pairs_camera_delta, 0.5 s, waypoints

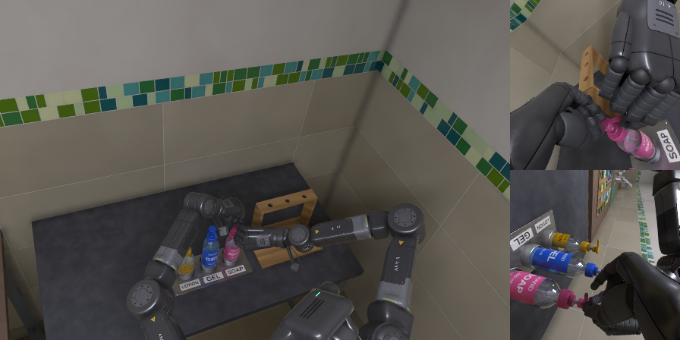R -44 214 1431, -49 -16 85, -86 24 -45, 10, tips 15 29 125, 15 65 125, 7 42 71, -10 41 63, -21 39 58. L -70 179 1454, -1 59 81, -82 46 -35, 1, tips 15 -40 124, 24 -58 126, 6 -56 125, -10 -40 66, -22 -39 60. Base. Camera 1382, 13 -69 -71

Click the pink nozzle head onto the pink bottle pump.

R: position x=+12 y=-5 z=-29 rotation rx=-0.1 ry=+0.1 rz=+0.0 grip=+1 thumb thumb_x=+0 thumb_y=+0 thumb_z=+0 index index_x=+0 index_y=+0 index_z=+0 middle middle_x=+0 middle_y=+1 middle_z=+3 ring ring_x=+0 ring_y=-1 ring_z=+3 little little_x=+0 little_y=+0 little_z=+2 | L: position x=-8 y=-14 z=-20 rotation rx=-0.7 ry=-0.4 rz=+0.4 grip=+5 thumb thumb_x=+1 thumb_y=+7 thumb_z=+2 index index_x=-1 index_y=+2 index_z=-1 middle middle_x=+0 middle_y=-1 middle_z=+0 ring ring_x=+0 ring_y=+0 ring_z=+1 little little_x=+0 little_y=+0 little_z=+0 | base forward=+0 left=+0 turn_left=+0.0
